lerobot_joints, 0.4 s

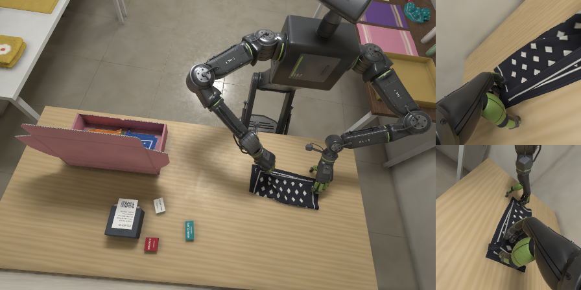R joints 92 51 -116 105 109 -35 -40, 431 -144 76, 0 -2 -100, 18 98 -2, 30, tips 15 24 124, 21 69 125, 4 69 125, -13 69 121, -28 72 109. L joints 82 36 -117 112 30 -64 99, 462 121 13, -2 0 -100, -100 1 2, 82, tips 15 -3 124, 21 -100 123, 5 -101 122, -12 -88 122, -28 -89 109. Torso joints 435. Base. Camera 841 -415 1082, -43 6 -90, -7 99 10
{"right_j1.pos": 92.1, "right_j2.pos": 51.1, "right_j3.pos": -115.5, "right_j4.pos": 105.4, "right_j5.pos": 108.7, "right_j6.pos": -35.3, "right_j7.pos": -40.2, "right_grip.pos": 31, "right_thumb_x.pos": 15.2, "right_thumb_y.pos": 24.4, "right_thumb_z.pos": 124.3, "right_index_x.pos": 21.1, "right_index_y.pos": 69.2, "right_index_z.pos": 125.4, "right_middle_x.pos": 3.7, "right_middle_y.pos": 69.3, "right_middle_z.pos": 125.4, "right_ring_x.pos": -13.0, "right_ring_y.pos": 69.5, "right_ring_z.pos": 121.2, "right_little_x.pos": -27.6, "right_little_y.pos": 72.0, "right_little_z.pos": 109.1, "left_j1.pos": 81.7, "left_j2.pos": 36.3, "left_j3.pos": -116.7, "left_j4.pos": 111.9, "left_j5.pos": 29.8, "left_j6.pos": -64.1, "left_j7.pos": 99.4, "left_grip.pos": 86, "left_thumb_x.pos": 15.4, "left_thumb_y.pos": -3.4, "left_thumb_z.pos": 123.8, "left_index_x.pos": 20.9, "left_index_y.pos": -99.6, "left_index_z.pos": 122.9, "left_middle_x.pos": 5.0, "left_middle_y.pos": -101.5, "left_middle_z.pos": 121.6, "left_ring_x.pos": -12.2, "left_ring_y.pos": -88.3, "left_ring_z.pos": 121.8, "left_little_x.pos": -27.6, "left_little_y.pos": -89.3, "left_little_z.pos": 108.8, "t1.pos": 434.9, "forward.pos": 0.0, "left.pos": 0.0, "turn_left.pos": 0.0}

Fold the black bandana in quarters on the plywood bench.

{"right_j1.pos": 92.1, "right_j2.pos": 51.0, "right_j3.pos": -115.5, "right_j4.pos": 105.4, "right_j5.pos": 108.7, "right_j6.pos": -35.3, "right_j7.pos": -40.3, "right_grip.pos": 31, "right_thumb_x.pos": 15.3, "right_thumb_y.pos": 23.8, "right_thumb_z.pos": 124.4, "right_index_x.pos": 21.1, "right_index_y.pos": 69.6, "right_index_z.pos": 125.3, "right_middle_x.pos": 3.7, "right_middle_y.pos": 69.4, "right_middle_z.pos": 125.4, "right_ring_x.pos": -12.9, "right_ring_y.pos": 69.6, "right_ring_z.pos": 121.1, "right_little_x.pos": -27.6, "right_little_y.pos": 72.1, "right_little_z.pos": 109.1, "left_j1.pos": 81.0, "left_j2.pos": 36.4, "left_j3.pos": -116.8, "left_j4.pos": 112.7, "left_j5.pos": 28.6, "left_j6.pos": -64.8, "left_j7.pos": 100.2, "left_grip.pos": 69, "left_thumb_x.pos": 14.7, "left_thumb_y.pos": -5.3, "left_thumb_z.pos": 124.7, "left_index_x.pos": 20.7, "left_index_y.pos": -84.8, "left_index_z.pos": 125.9, "left_middle_x.pos": 4.4, "left_middle_y.pos": -86.1, "left_middle_z.pos": 125.9, "left_ring_x.pos": -12.2, "left_ring_y.pos": -88.8, "left_ring_z.pos": 121.1, "left_little_x.pos": -27.9, "left_little_y.pos": -90.1, "left_little_z.pos": 108.6, "t1.pos": 434.9, "forward.pos": 0.0, "left.pos": -0.1, "turn_left.pos": 0.0}
